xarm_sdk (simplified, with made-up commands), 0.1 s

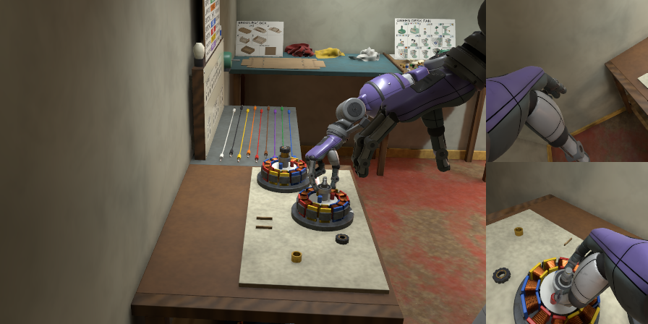R 420 -323 105, -10 36 -93, 97 25 -1, 21, tips 14 21 124, 15 70 125, 6 45 63, -10 43 55. L 420 242 415, 0 0 -100, -100 0 0, 96, tips 15 12 123, 21 -106 124, 4 -106 125, -13 -107 122. Base. Camera 645 870 684, 0 -92 -39, -100 0 1
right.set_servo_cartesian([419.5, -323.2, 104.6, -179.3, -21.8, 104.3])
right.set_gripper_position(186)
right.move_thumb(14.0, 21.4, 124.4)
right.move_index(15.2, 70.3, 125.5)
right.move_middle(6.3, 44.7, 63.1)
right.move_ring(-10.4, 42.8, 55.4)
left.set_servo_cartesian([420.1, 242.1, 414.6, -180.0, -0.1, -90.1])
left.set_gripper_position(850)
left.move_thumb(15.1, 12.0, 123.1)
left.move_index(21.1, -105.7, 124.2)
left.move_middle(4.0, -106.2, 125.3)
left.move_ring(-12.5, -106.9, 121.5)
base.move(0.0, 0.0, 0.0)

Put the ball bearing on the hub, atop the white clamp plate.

right.set_servo_cartesian([419.5, -323.2, 101.6, -179.3, -21.7, 104.3])
right.set_gripper_position(52)
right.move_thumb(15.2, 39.8, 120.5)
right.move_index(17.1, 52.1, 120.4)
right.move_middle(6.3, 44.8, 63.1)
right.move_ring(-10.7, 42.0, 56.1)
left.set_servo_cartesian([420.1, 242.2, 414.5, -180.0, -0.1, -90.1])
base.move(0.0, -0.1, 0.0)
